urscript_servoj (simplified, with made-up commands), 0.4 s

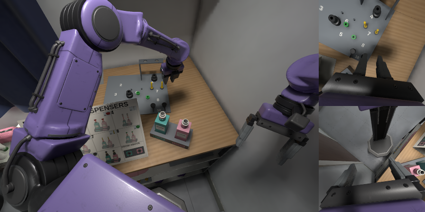R joints 162 -4 14 109 35 -96 41, 361 -146 312, -48 0 -88, 0 100 0, 94. L joints 128 9 18 80 -28 -58 -84, 618 244 181, 16 20 -97, 77 -64 0, 29. Torso joints 774. Base. Head 28 54. Camera 115 34 700, 52 27 -81, 46 -89 0
right: servoj([2.8265, -0.0658, 0.2466, 1.9023, 0.6171, -1.6791, 0.7218])
right: rq_move(0)
left: servoj([2.2304, 0.1657, 0.3078, 1.3926, -0.4852, -1.0056, -1.4579])
left: rq_move(177)
set_torso([0.774])
set_base([0.000, 0.000, 0.0000])
set_head([0.4822, 0.9418])

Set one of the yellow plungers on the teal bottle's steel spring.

right: servoj([2.8267, -0.0652, 0.2460, 1.9031, 0.6171, -1.6800, 0.7216])
left: servoj([1.8665, 0.1977, 0.3078, 0.9408, -0.5656, -0.9466, -1.7025])
set_base([0.000, 0.000, 0.0001])
